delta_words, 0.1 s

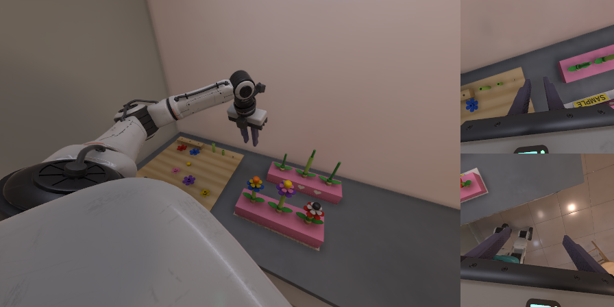R 384 213 -91, 0 100 0, 63 0 -78, 128. L 85 384 543, 20 94 29, 83 -1 -56, 31. Base. Head 51 40. Camera 552, 0 64 77, 100 0 0

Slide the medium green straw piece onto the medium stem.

R right 0 tipaway 0 L left 46 down 11 away 28 ccw 5 tipleft 1 B500500500
